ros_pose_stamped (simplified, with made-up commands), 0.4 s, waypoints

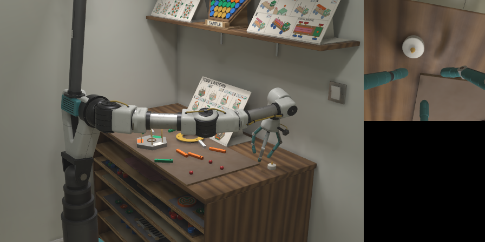R 674 -487 53, -1 26 -97, -89 44 13, 61, tips 0 -37 200, 32 18 200, -32 18 200. Base. Camera -832 -1754 863, 60 73 -32, 77 -64 0
pose: {position: {x: 0.6740, y: -0.4869, z: 0.0533}, orientation: {x: -0.516, y: 0.846, z: 0.115, w: 0.062}}
gripper: {position: 0.0613}
thumb: {thumb_x: 0.0000, thumb_y: -0.0371, thumb_z: 0.1995}
index: {index_x: 0.0322, index_y: 0.0184, index_z: 0.1997}
middle: {middle_x: -0.0321, middle_y: 0.0184, middle_z: 0.1997}
base: {forward: 0.0000, left: 0.0000, turn_left: 0.000}

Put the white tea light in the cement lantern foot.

pose: {position: {x: 0.6902, y: -0.5221, z: 0.0574}, orientation: {x: -0.483, y: 0.875, z: 0.029, w: 0.019}}
gripper: {position: 0.0616}
thumb: {thumb_x: 0.0000, thumb_y: -0.0373, thumb_z: 0.1999}
index: {index_x: 0.0325, index_y: 0.0187, index_z: 0.2000}
middle: {middle_x: -0.0325, middle_y: 0.0187, middle_z: 0.2000}
base: {forward: 0.0000, left: 0.0002, turn_left: 0.000}
